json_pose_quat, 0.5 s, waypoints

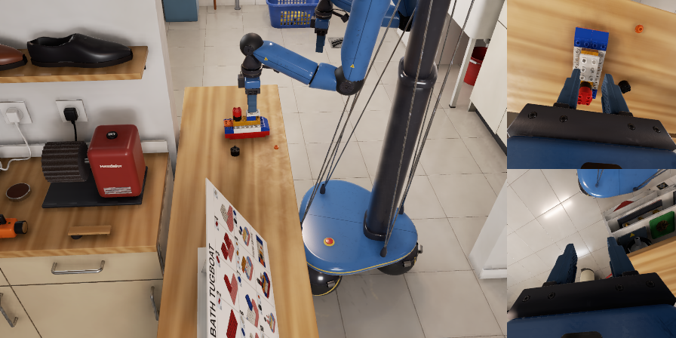R 237 -217 156, 0 0 -100, 0 100 0, 50. L 418 205 124, 0 0 -100, -30 95 0, 36. Base. Camera 100 1519 1034, 17 -73 -67, -97 -23 0
{"right": {"position": [0.237, -0.217, 0.156], "rotation": [0.001, -0.002, 1.000, 0.000], "gripper": 0.050}, "left": {"position": [0.418, 0.205, 0.124], "rotation": [0.000, -0.153, 0.988, 0.000], "gripper": 0.036}, "base": [0.000, 0.000, 0.000]}

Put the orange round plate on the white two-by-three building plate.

{"right": {"position": [0.237, -0.217, 0.157], "gripper": 0.049}, "left": {"position": [0.351, 0.270, 0.089], "rotation": [0.001, 0.015, 1.000, 0.001], "gripper": 0.030}}
